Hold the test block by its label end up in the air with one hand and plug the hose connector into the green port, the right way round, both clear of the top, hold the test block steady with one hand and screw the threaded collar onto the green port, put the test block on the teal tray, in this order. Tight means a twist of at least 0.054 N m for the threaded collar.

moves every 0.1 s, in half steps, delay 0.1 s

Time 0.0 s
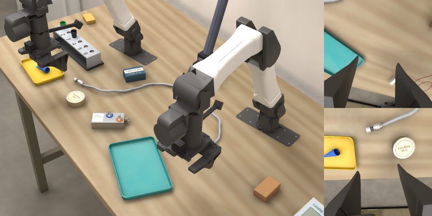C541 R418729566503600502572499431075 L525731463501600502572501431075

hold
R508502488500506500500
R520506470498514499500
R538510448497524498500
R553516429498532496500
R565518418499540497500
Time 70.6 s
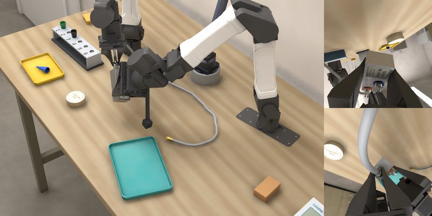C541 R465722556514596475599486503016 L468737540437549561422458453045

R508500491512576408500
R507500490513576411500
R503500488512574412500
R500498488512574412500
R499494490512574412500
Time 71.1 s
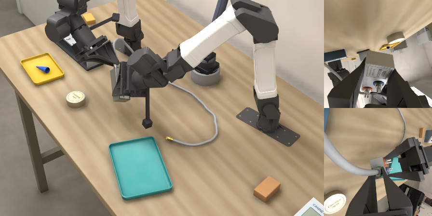C541 R467721555559570459548429448016 L468737540437549561422458454045

R500494493511570417500
R499496494509564423500
R498496496507552438500
R499498497504540453500
R498498499500524474500
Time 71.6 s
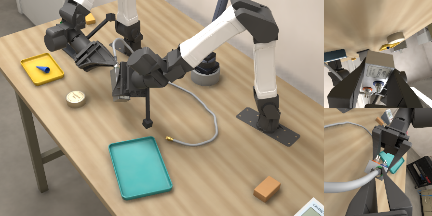C541 R467721554563534430467430436016 L468737540437549561422459453045

hold
R502496501
hold
R502496501497500501515
R501490498494498501500
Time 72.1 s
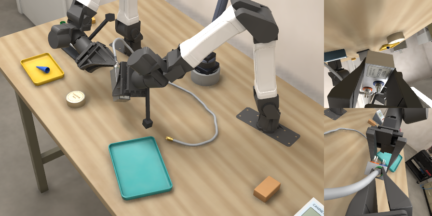C541 R466721554560530426457434439021 L468737540437549561422459453045

R501486498
R499486497494498501500
R499488497495496504500
R501496498494482520500
R502504501494466542500
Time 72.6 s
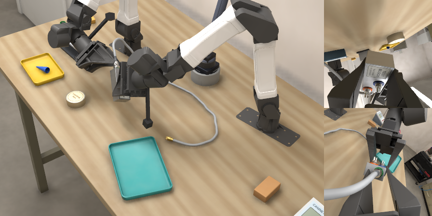C541 R467720554561530427460432439031 L468737540437549561422459453045

R500508500492448564500
R501506503489434579500
R501506503490428586500
R500506504490428586500
R495502504488430588500
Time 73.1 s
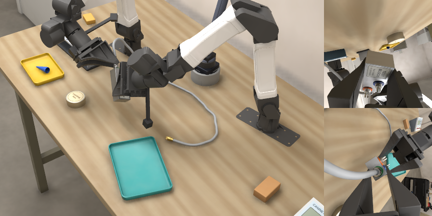C541 R467721555560568458544428447031 L468737540437549561422459453045

R494498501486430588500
R494496498485430590500
R491494496483430589500
R491494496485430590500
R489496498486430588500
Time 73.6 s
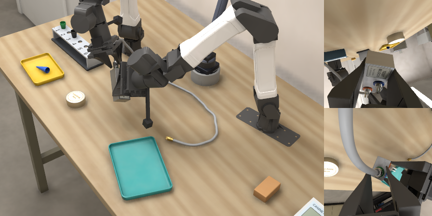C541 R465723555517595474598483499031 L468737540437549561422459453045

R491496499487428589500
R493498500488430588500
R496498500488430588500
R496496500487430589500
R495494497487430589500
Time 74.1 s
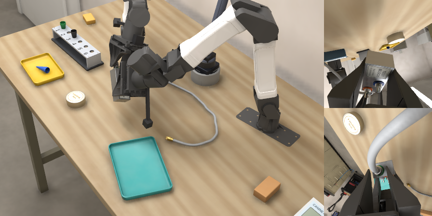C541 R464722554466584458566553552031 L468737540437549561422459453045

R495494497487430589500
R496496500489434583500
R497496501491442577500
R499496502493452567500
R497498505495464552482
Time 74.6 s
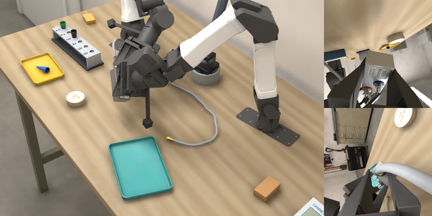C541 R464722552452549427486578561031 L468737540437549561422459453045

R497498505497478531500
hold
hold
hold
R499496502496500502495
R500496500497502498500
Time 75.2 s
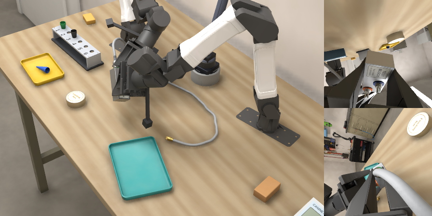C541 R463722553453542422471575559017 L468737540437548561422459453045

R501500498501516479500
R502502497505532456500
R505502496507550433500
R508502495508562417500
R509502497508570410500
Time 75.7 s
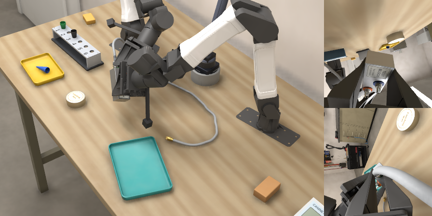C541 R463722553450556434501577564017 L468737540437548561422459453045

R512502496507570409500
R513502494507570409500
R514500493505570408500
R514500490504572410500
R512498489505572411500
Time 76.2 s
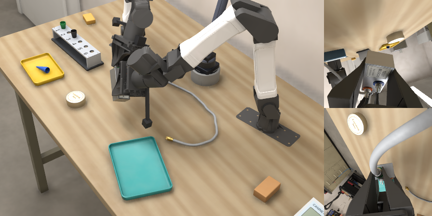C541 R464723555475591466581539544017 L468737540437548561422458453045

R510496488505574411500
R510494488507574412500
R508496491509572416500
R505498492509568423500
R500498488506558435500
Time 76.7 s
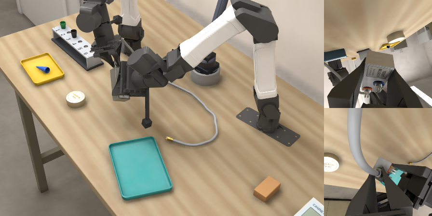C541 R466723556528593475594469489017 L468737540437548561422458454045

R497496486504546450500
R494498487500530471500
hold
R492502487498510496500
hold
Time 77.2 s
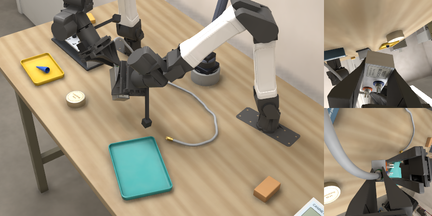C541 R467722556550580468571440462017 L468736540437548561422458453045

R493502488499508497500
R493500488500516488500
R495500490502526475500
R495498490505536463500
R497500491506540458500
R495500492506534461500
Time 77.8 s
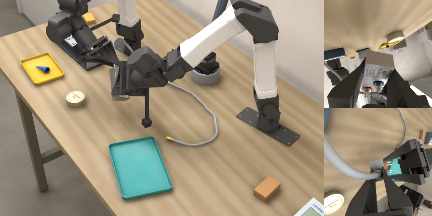C541 R467722555559570460550429450017 L468736540437548561422458453045

R497502493505528470500
R496502495503516481500
R498502496502510489500
hold
R495502497
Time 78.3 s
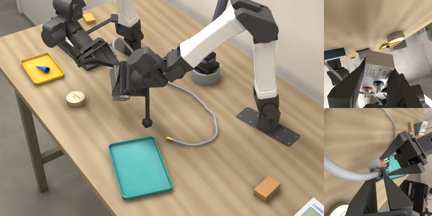C541 R467721554563563455535425444017 L468737540437548561422459453045

hold
R497500498502506497530
R500496500
R501492503
R501492503499504497500
R501494503498500499500
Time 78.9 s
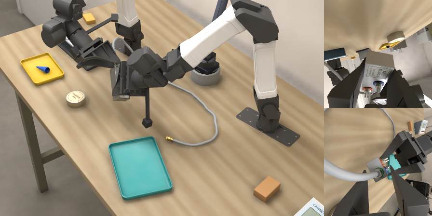C541 R467721555563563454533425443047 L468737540437548561422459453045

R498498503497490508500
R493498503497478519500
R489494502493468536500
R491490503490460548500
R490486508489454557500
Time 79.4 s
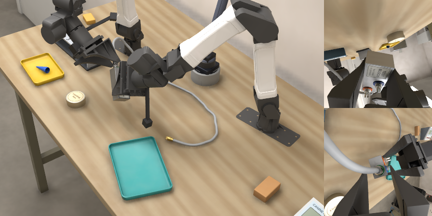C541 R466720556558571462554430452047 L468737540437548561422459453045

R490478512490452560500
R490470515489452562500
R490462515487452561500
R490450520488458552500
R485444526493468541500
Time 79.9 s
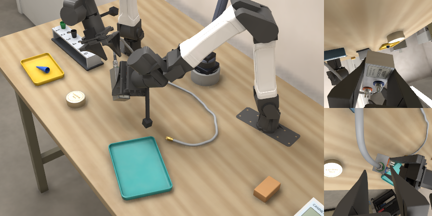C541 R463714559528592473594468490047 L468737540437548561422459453045

R466472542499488528500
R445508560503506514500
R439532572508514505500
R443538577508514503500
R454534571508512503500
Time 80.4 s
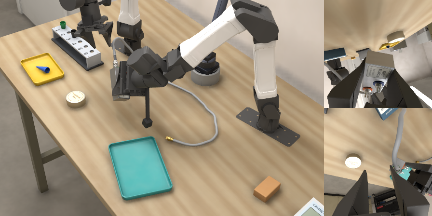C541 R453715571516596476597481489047 L468737540437548561422459453045

R467530562506512502500
R477524547503510502500
R486518536503506502500 L468440508501506524500
R491510521 L466448490495504518500
L461456468490502512500
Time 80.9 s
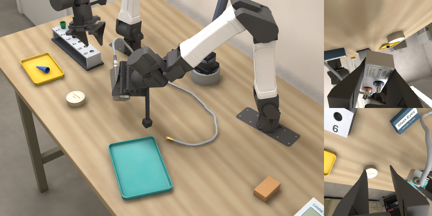C541 R447721583514597479596482480047 L468737540438549561422459453045

L460462441481502507500
L463468417476502501500
L475470405473506494500
L488470404473510490500
L500468405474512488500
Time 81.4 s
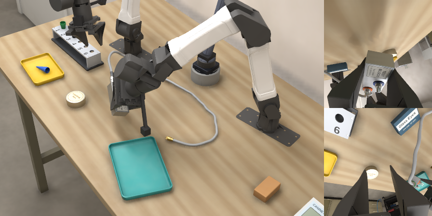C541 R447721583514597479596482480047 L469740523449569551414465462045

L506468406476512485500
L512470408479514484500
L518474407479514481500
L523484405478514479500
L524492408478514479500
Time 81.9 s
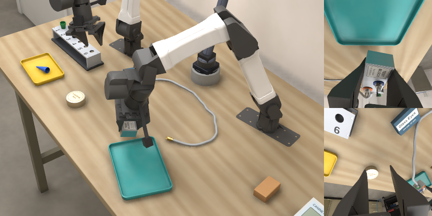C541 R447721583514597479596482480047 L478741500475589539404483478045

L519496419480512483500
L516494432485510486500
L509490449489508491500
R498500503 L505488463493506496500
L499486480
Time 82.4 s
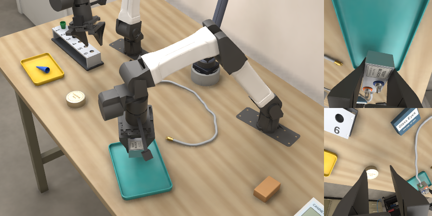C541 R446721583514597479596482480047 L485743482497596527401500489045

L494484491498502503500
L491484496500500504500
hold
hold
L495498492
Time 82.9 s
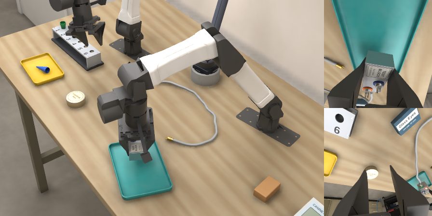C541 R446721583514597479596482480047 L485743481498597526401501489045

L496514483
L501530477502500501500
L504536476
L504536479
L503528485
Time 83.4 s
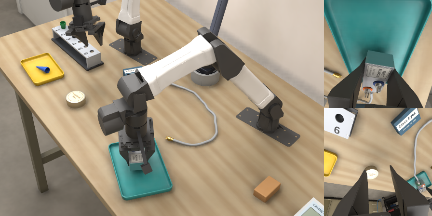C541 R446721583514597479596482480047 L485751477498596526401501489045

L500518493502500504500
L498510496
L499512497500500500500
L504518498501500498500
L504520498
L504520498501500498500
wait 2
L502514497501500498519
L502512497500500500500
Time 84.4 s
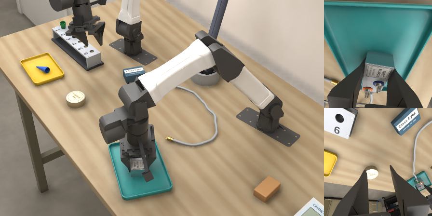C541 R446721583514597479596482480047 L486754476498596527401501489045

L500510496
L500506496
L499486497499500502500
L499462494498498503500
L501442491496490502500
L503430488496482502500
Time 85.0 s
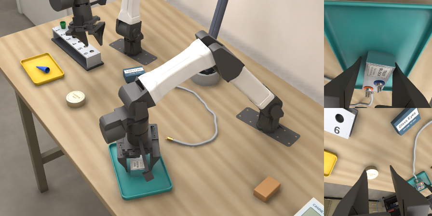C541 R446721583514597479596482480047 L486752476499596527401502488064

L509432487494472501500
L514440485496468500500
L519450486494466498500
L520456487495464497500
L522460488497464498500
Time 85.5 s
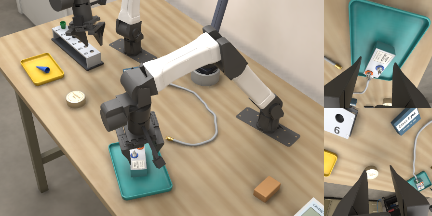C541 R446721583514597479596482480047 L489741474495597524406504465064

L523464491497464498500
L523464491497464498500
L524464492497466498500
L522468492497468498500
L519472493497472498500
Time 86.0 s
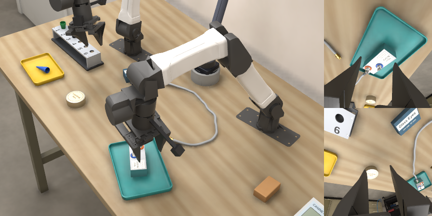C541 R446721583514597479596482480047 L494736473493597521419507442064

L516476494498476499500
L510478495497482501500
L506480494
hold
hold
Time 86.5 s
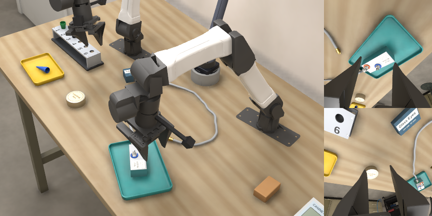C541 R446721583514597479596482480047 L497733472492598519430508429064

hold
hold
hold
hold
hold
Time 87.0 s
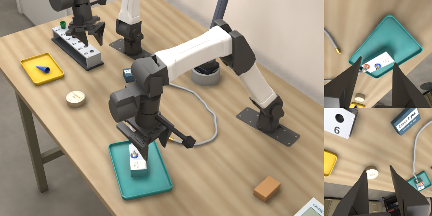C541 R446721583514597479596482480047 L497733472492598519430508429064

hold
hold
hold
hold
hold
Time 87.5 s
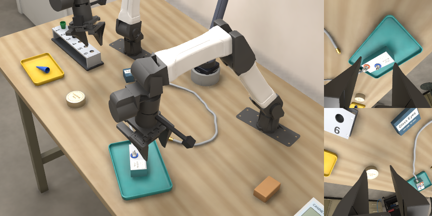C541 R446721583514597479596482480047 L497733472492598519430508429064

done
